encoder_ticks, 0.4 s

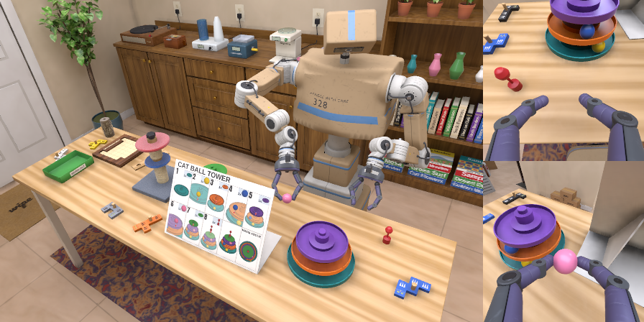R joints 95 10 -104 88 -36 -36 -143, 572 15 919, 71 38 -59, 47 -88 -1, 29, tips 0 -21 146, 0 25 146. L joints -1 15 -10 138 -37 -86 145, 401 239 840, 72 0 -69, 0 -100 0, 43, tips 0 30 146, 0 -29 146. Torso joints 439. Base. Camera 1411 442 1754, -66 -48 -58, -54 84 -8
3124,2162,866,3050,1638,1637,423,29,0,-21,146,0,25,146,2035,2224,1938,3624,1630,1065,3695,43,0,30,146,0,-29,146,439,0,0,2048

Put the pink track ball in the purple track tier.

3124,2165,866,3052,1640,1637,422,14,0,8,132,0,-19,122,2038,2223,1935,3624,1629,1061,3697,44,0,30,146,0,-30,146,439,-3,93,2048
